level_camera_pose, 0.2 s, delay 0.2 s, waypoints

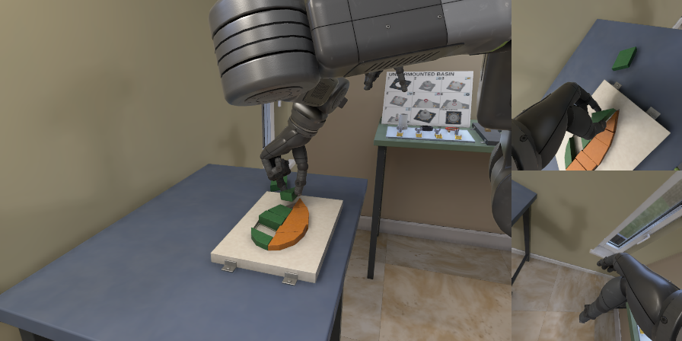R 400 132 1132, 0 100 0, -76 0 65, 96, tips 15 -12 123, 21 106 124, 4 106 125, -13 107 122, -28 104 102. L 61 283 689, 9 99 -14, 79 -15 -60, 10, tips 15 -27 124, 16 -59 125, 7 -45 63, -10 -42 56, -22 -42 51. Camera 1201, -1 33 94, 100 3 0
R600533533500600500424500565096t500500500i500500500m500500500r500500500l500500500 L515571422509599486579485440010t500500500i500500500m500500500r500500500l500500500

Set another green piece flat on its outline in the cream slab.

R600533533500600500424499565096 L515573423509599486579485440000t501489497i501510496
